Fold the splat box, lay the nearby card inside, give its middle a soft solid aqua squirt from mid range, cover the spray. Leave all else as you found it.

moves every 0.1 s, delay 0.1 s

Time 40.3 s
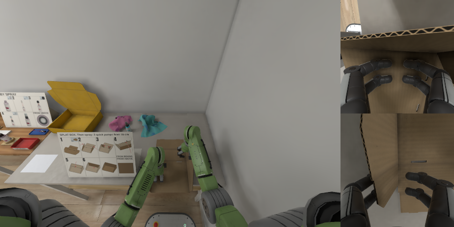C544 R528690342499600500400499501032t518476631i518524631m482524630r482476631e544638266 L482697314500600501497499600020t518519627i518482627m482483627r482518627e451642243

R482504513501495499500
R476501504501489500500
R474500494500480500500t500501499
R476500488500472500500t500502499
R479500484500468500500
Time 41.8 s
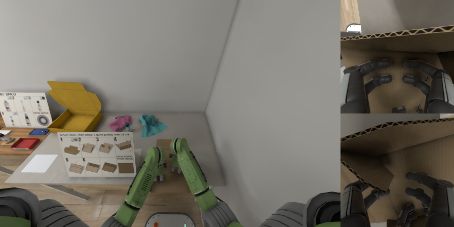C544 R513692321500600501485501401031t518477630i518524631m482524630r482476631e544638251 L483697314500600501497499600021t518519627i518482627m482482627r482519627e451643244

R502494497
R497486510499497500500
R495479519499496500500
R497473521t501500500
R499470518500498500500
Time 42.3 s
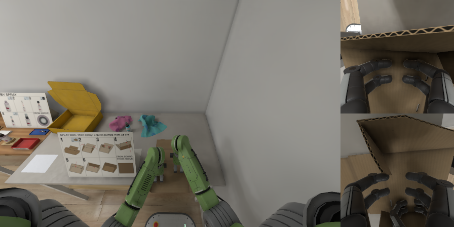C544 R512684325500600500495500400031t519477630i518524631m482524630r482476631e542634256 L483697314500600501497499600021t518519627i518482627m482482627r482519627e451643244

R501471514t500499501
R502474511
R501482508
R500490505
hold
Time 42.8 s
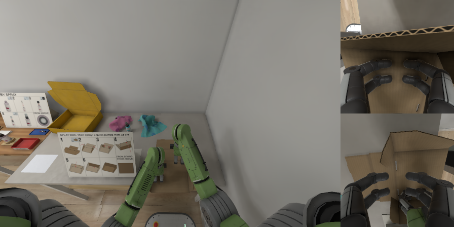C544 R513673330500600500496500400031t519477631i518524631m482524630r482476631e541629261 L482697314500600501497499600021t518519627i518482627m482482627r482519627e451643244

R500499501
hold
R500500500
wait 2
R500501501
hold
R499501501
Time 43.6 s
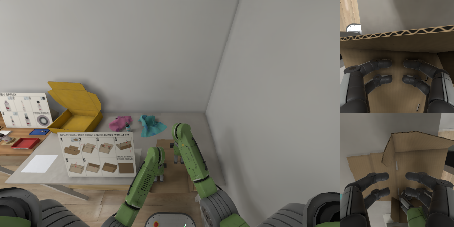C544 R513672331500600500496500400031t519477631i518524631m482524630r482476631e541628262 L483697314500600501497499600021t518519627i518482627m482482627r482519627e451643244

hold
hold
hold
R500497509498500500500t500494500i500505500m500505500r500495500 L498497498t500505503i500494503m500494503r500505503
R499495517497499500500t500493500i500506500m500506500r500493500 L499487496t500508504i500491504m500491504r500508503
R498493522496499500500 L503487485t500508502i500491502m500490502r500509502
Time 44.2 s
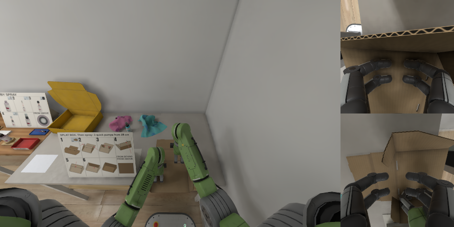C544 R513672332500600499496499400034t519475631i518525631m482525630r482475631e540628263 L482697314500600501497499600025t518521629i518480629m482480629r482521629e451643244

R499494520496499500500i500503500m500503500 L506495471500501500500t500506501i500493501m500492501r500507501
R499493518496499500500 L507500462500502500500m500495500
R499493517497499500500 L506502462500503500500t500502500
R499493519497499500500 L504509475
R500494520497499500500 L502515490
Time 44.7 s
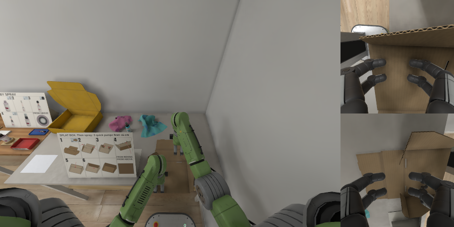C544 R512669342500600492498492400045t519470631i518530631m482530631r482469631e537621276 L485694299500600501500499600044t518530631i518470631m482470631r482530631e446642233

R499494521497499500500 L500512499504500500500
R499495521496499500500 L500507499509500500500
R500495520496499500500 L500507498513500500500r500502501
R500494520496500501500 L499507498513500500500
R500495520496500501500 L499507498513500500500m500501502
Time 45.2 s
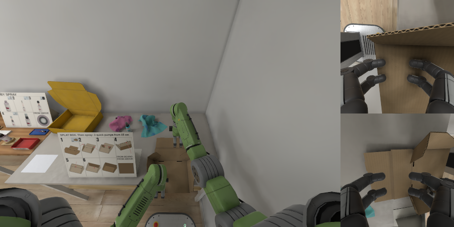C544 R512666354501599483500483401045t519470631i518530631m482530631r482469631e534612293 L486697298500599515500485599044t518530630i518470629m482469629r482529630e439642226

R500495521495500500500 L500507498513500500500
R500496522494500500500 L500508498513500500500i500499503m500500503r500502502
R500498522494500500500 L499508499512500500500i500498503
R501512519 L499507500508500500500
R501525512 Li500497503m500498503
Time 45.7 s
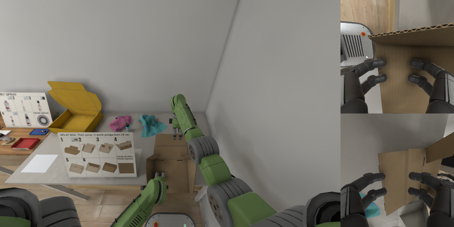C544 R512664364500596473500473404045t519470631i518530631m482530631r482469631e532603307 L486696297501594535500465594044t518531630i518471630m482471630r482531630e430641222

R501528493 Li500496503
R500521477 L500508501499500501500m500498503
R500518477503500501500 L500508501493500501500m500498503r500502502
R500516489504500500500 L499508502487500501500t500500501i500496503
R501517497504500500500 L499509503484500501500i500495503m500497503r500501503
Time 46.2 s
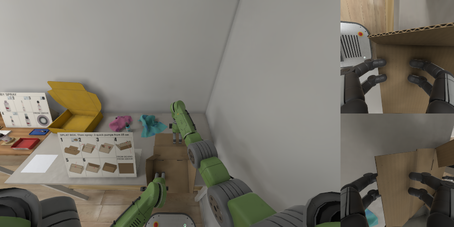C544 R512675360500597474500474403045t519470631i518530631m482530631r482469631e532612303 L486696298501594535500465594043t518531630i518471630m482471630r482531630e431641222

R501518499504500500500t500499501i500499500m500499500r500502500 L500510503484500501500
R501518498505500500500t500502500i500494498m500494498r500506498 L499510503484500501500i500494503m500497503
R500517498505500500500t500505498i500490496m500490496r500511496 L499511502483500501500m500497503r500502503
R500517497505500500500t500506498i500490497m500490497r500510496 L499512502483500501500t500501502r500503503
R501516497505500500500t500505498i500492497m500492497r500509496 L499512501484500501500r500504504
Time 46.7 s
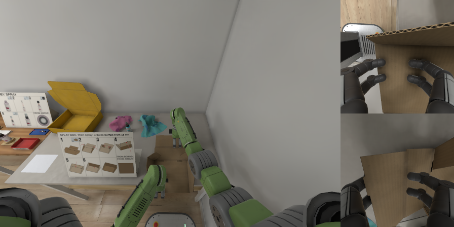C544 R512684359500598482500482402038t519471631i518525629m482525629r482474629e533620296 L486696298501600508500492600043t518529630i518469631m482469631r482529630e442642230

R501512496505500500500t500510497i500486494m500486494r500516493 L499512500489500501500t500503503r500505504
R500507495505500500500t500516493i500479488m500479488r500523487 Lt500504503r500506504
R500504494505500500500i500483490m500483490 Lt500505503i500498502r500508504
R500504493505500501500t500516493i500482493m500482493r500520491 Lt500506504m500501501r500509505
R500504495505500501500t500511497r500521492 Lt500507504i500499502r500509505
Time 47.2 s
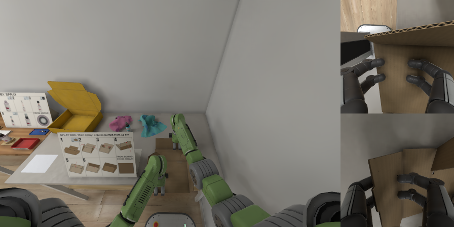C544 R512690357501600491499491400002t519488624i518507620m482507621r482489622e534627289 L486696298501600495500505600043t518527629i518468631m482467632r482527629e447642236

R501505495505499500500i500484493m500483493r500521491 Lt500507504m500501501r500510505
R501504496505499500500t499510493i500482488m500482487r500521486 Lt500508504r500510505
R501506495504500500500i500482486 Li500499501m500501500r500511505
Rm500482485 Lt500508504
Rt501510493 Lt500508505m500501500r500511506
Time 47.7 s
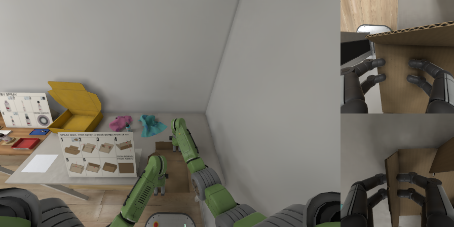C544 R512690355499600501499501400000t517490626i518506624m482506625r482490626e536632282 L486697299501600495500505600043t518529629i518469631m482469631r482529629e447642236

Lt500508505r500511506
R501506499499499499500 Lt500509505r500512506
hold
Lt500509506m500501500
Lr500513506
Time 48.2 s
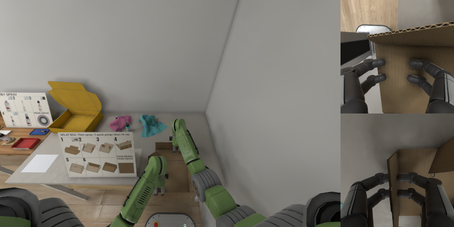C544 R512690355500600501500501400000t519491627i518506625m482506625r482490626e536632282 L486696299501600496500504600043t518529629i518470631m482469631r482529629e447642236

Lt500510506i500498501
Lr500514507
L499512500
hold
R501504499 Lt499510506
R500496496 Lr500514507
R500486494 Li500498500r500515507
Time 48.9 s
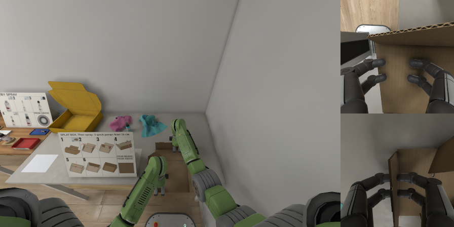C544 R512690355500600501499501400000t519491627i518506625m482506625r482490626e536632282 L486696299501600497500503600044t518530630i518469631m482470631r482529630e446642236

R500478491t500509494i500482485m500481484
R500477488 Lt500511506i500499500
R500479486i500481484m500481483 Lr500517507
R500480484 Li500501500
R500483481
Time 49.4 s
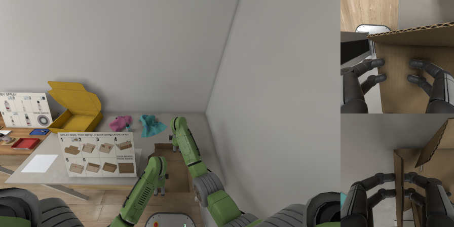C544 R512680350500600501500501400000t519491627i518506625m482506626r482490626e537631278 L486696298501600497500503600046t518530630i518468631m482470631r482529630e446642235

R500486479t500508494 Lr500518507
R500489477 Lr500518506
R500491476 Li500501499
R500494475 Lt501511505r500518506
R500497475 Lr500518506
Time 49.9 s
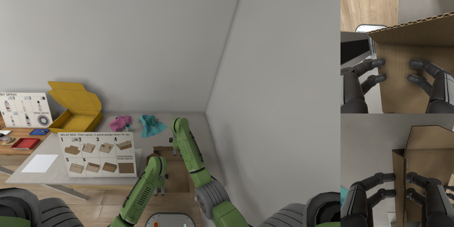C544 R512670338500600502499502400000t519490626i518506625m482506625r482490625e539629267 L486696298501600497500503600045t518530630i518469631m482470631r482530630e446642235

R500501476t500508495
R500503479m500481482
R500504486r500521486 Lt500509505
R500503493i500481483 Lt500509506
Lt500505504i500501500m500501499r500509504
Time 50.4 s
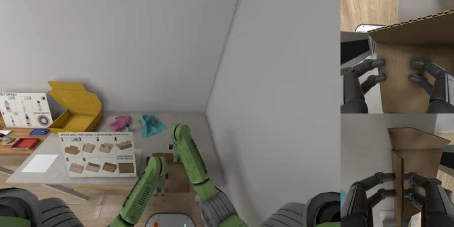C544 R511670328500600501499501400000t519490627i518506625m482506625r482490625e541630260 L486696299501600497500503600046t519532631i518470630m482470631r482532630e446642236

Lt500499501i500505499m500505498r500497501
Lt500495499i500509498m500508497r500491498
Rt499508496 Li500507498
Li500502499m500502499r500496500
Lt500501503i500498501m500498501r500500502
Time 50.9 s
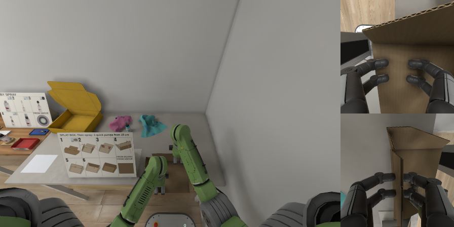C544 R511670326500600501499501400000t519490627i518506625m482506625r482490625e541630259 L486697299500600496500504600033t519526627i518477628m482477628r482525627e447642235

Li500496502m500496502r500502503
R500502499t500505498i500488491m500487490r500514493 Lt500503504i500495502m500496502r500503504
R500502504t500501499i500497498m500497498r500503499 Lm500496501r500503503
R500502508t500499500i500501500m500501500r500500501 Lt500503503i500496501m500496501
R500502511t500498500r500499500
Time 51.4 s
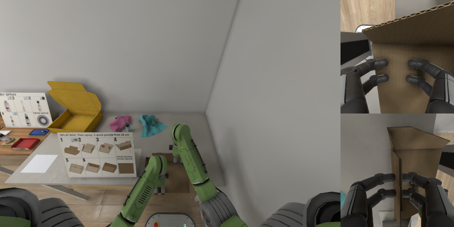C544 R511669327500600501499501400000t518490627i518506625m482506625r482490625e541630260 L486697299500600496500504600037t519527628i518474629m482474629r482526628e447642236

R500503516t500498500i500502500m500502500r500498500 Li500497501
R500504527t500498500i500501499m500502499r500498500 Lr500503503
R500504537t500491503i500509501m500509501r500491502
R500504542t500486503i500516503m500516503r500482504 Lm500498501
R500496539t500483503i500521505m500520505r500479508 L498505495
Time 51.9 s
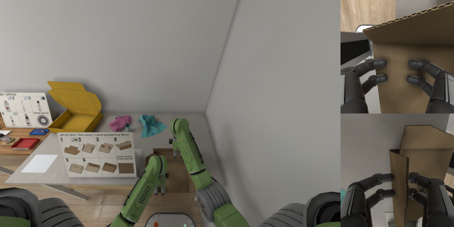C544 R511671339500600499500499400009t518485628i518511626m482511626r482486626e538629270 L486697299500600496500504600039t519528627i518473629m482473629r482527628e447642236

R500477527t500485507i500521512m500521512r500481514 L498493495499500500500
R502464517501505500500t500485513i500521517m500521517r500486515 L499480496500500500500
R506467511498515501500t500483514m500515512r500484511 L500470498502500500500i500499501m500499501
R509478509494525501500t500483509i500517507m500517507r500483506 L500467498503499500500t500501500i500498500m500498500r500501500
R510490508493527501500r500489502 L500472498i500499500
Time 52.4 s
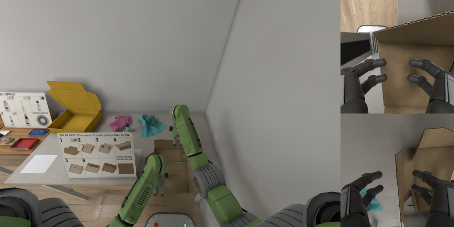C544 R512661352500600498491498400069t518458643i518543644m482543644r482456644e536620282 L485690297500600497500503600043t519530630i518471630m482471630r482530630e446640234

R507497505496516501500 L501484499501500501500i500499500m500499500
Rt500497500
R500499499500501500500
hold
hold
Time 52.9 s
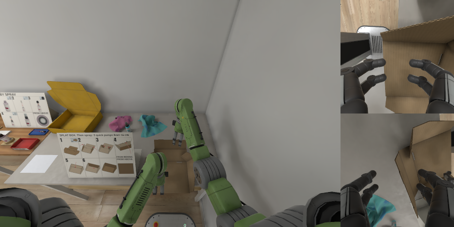C545 R515658354497600491466491406092t518446647i518554646m482554647r482446647e536616287 L485682297500600499500501600045t519530630i518470630m482469630r482531630e446638234

hold
R503499501498506500500 L500494499
R506499503496514501500e503493509 L498488500501497500500t500501500i500499500m500499500r500501500
R510500506493525502500 L492489501501482500500
R514500508491534502500 L486494501501466500500i500499500
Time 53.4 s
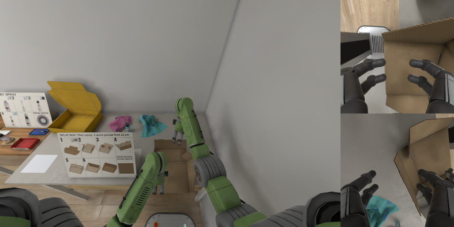C544 R516658355496599489458488410092t518445647i518554646m482554647r482445647e537615289 L485680297500600500498500600045t519531630i518470630m482469630r482531630e446637234

R515499508490539502500 L483497501500457500500
R515498508490540502500 L483497501500455500500
R516499508490540502500 L483496501500456500500
R516499508490540502500 L483496501500456500500
R516499507489540502500 L482496501500456501500
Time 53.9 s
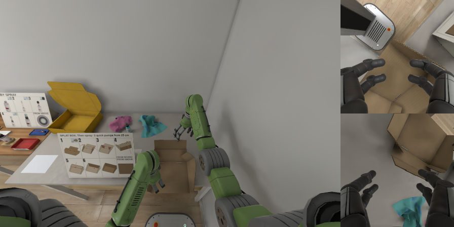C544 R523658359481596479412474460092t518445647i518554646m482554647r482445647e543613297 L477678298501600500433500574046t519531630i518469630m482469630r482531630e446639231

R515500507490539502500 L483497500499457501500
R514501506491535501500 L484500500499460500500
R512504505492530501500 L487506501500466500500
R509512502493525501500 L491518501500478501500
R507520500495519501500 L496528499500490501500t500496500i500503500m500503500r500497500
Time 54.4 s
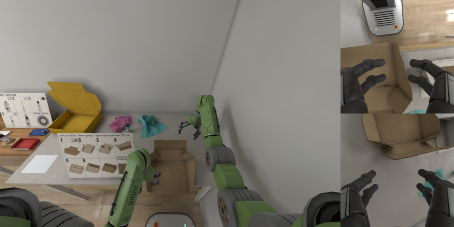C544 R530659363465591480408470526092t518445647i518554646m482554647r482445647e550616300 L468678299501600500400501510046t519531630i518469630m482469630r482531630e447642229

R504528498498511501500 L500531499500496500500t500494500i500505500m500505500r500495500
R501530497 L502526499t500494500
R500521496 L503518499i500505500m500505500r500495500
L503510499501501500500t500498500i500505500m500505500r500495500
L503504499i500505500m500505500r500495500
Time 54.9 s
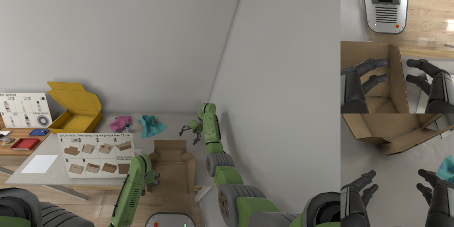C545 R531672363460590483415471544092t518445647i518554646m482554647r482445647e552626297 L468691299500600499400500499035t519525630i518474630m482474630r482526630e446647227

L502500498t500498500i500505500m500505500r500495500
L503499499t500497500i500505500m500505500r500495500
L503499499t500497500i500505500m500505500r500495500
L503499499t500497500i500505500m500505500r500495500
L503499499t500497500i500505500m500505500r500495500
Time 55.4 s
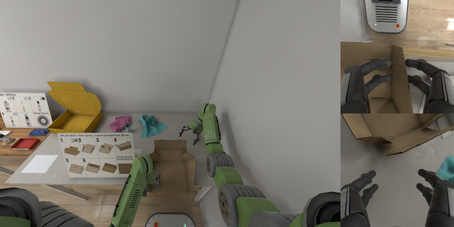C544 R531672363460590483415470544092t518445647i518554646m482554647r482445647e552626297 L469692299500600500400500500024t519521630i518481630m482481630r482519630e446647228

L504499499t500496500i500505500m500505500r500495500
L504499499t500496500i500505500m500505500r500495500
L503499499t500496500i500505500m500505500r500495500
L503499500t500496500i500505500m500505500r500495500
Lt500496500i500500501m500505500r500499500
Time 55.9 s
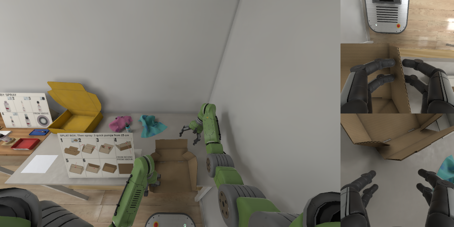C544 R531672363460590483415470544092t518445647i518554646m482554647r482445647e552626297 L471692299500600500400500500011t519516630i518489630m482489630r482512631e446647228

L502499499t500496500i500499500m500505500r500500499
Lt500495500m500500499
Lt500497498i500506497m500505497r500493496
Lt500490493i500518489m500517488r500481488
Lt500484487i500526479m500527478r500473479
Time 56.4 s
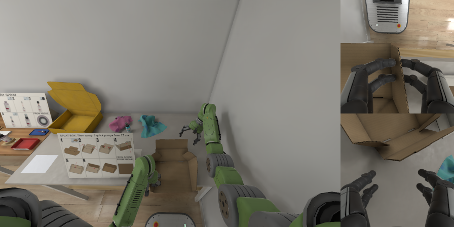C544 R531672363460590483415470544092t518445647i518554646m482554647r482445647e552626297 L472692299500600500400500500004t519510630i518490630m482491631r482511630e446647228

Lt500483487i500527477m500529475r500472478
Lt500485490r500474481
hold
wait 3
R499498498
hold
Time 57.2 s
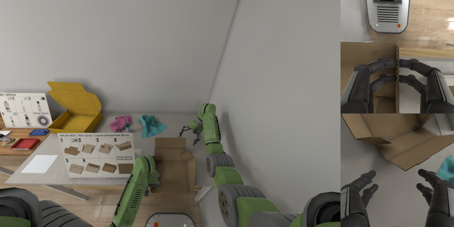C544 R531672363460590483415470544092t518445647i518554646m482554647r482445647e552626297 L472691299501600500400501500000t519507628i518493629m482493630r482508628e446647229

hold
R500499499
hold
R500501498e500506501 Lt499486490i500527476m500528474r500475482e501507504
R500509491 L500501501
R500518485 L500501502
R500522483 L500501505
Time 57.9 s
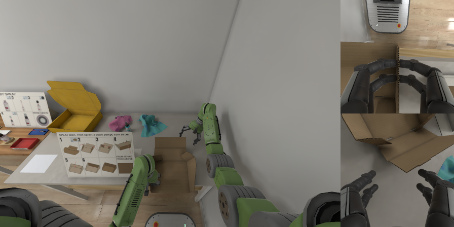C544 R531671361460590483415470543092t518445647i518554646m482554647r482445647e552627296 L472689299501600500400501500000t518508628i518493629m482493630r482508628e446647229

R500523485 L499501507
R500520488 L499501510
R500515492 L499501512
R500506495 L500501515
R499498497 L500502516
